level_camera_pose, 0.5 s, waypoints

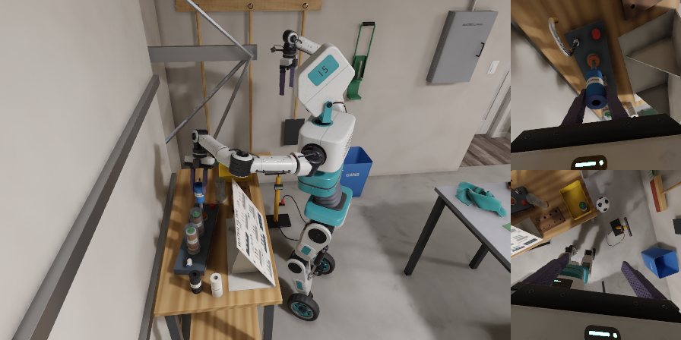R 172 564 1575, 0 100 0, 45 0 89, 128. L -261 886 1094, -8 93 -37, 98 0 -20, 42. Base. Camera 1105, 0 57 82, 100 -1 0
R543641644500600500545500589128 L435722524492593463598500480042 B500500500

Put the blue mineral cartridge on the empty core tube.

L435731524492593463598500480031
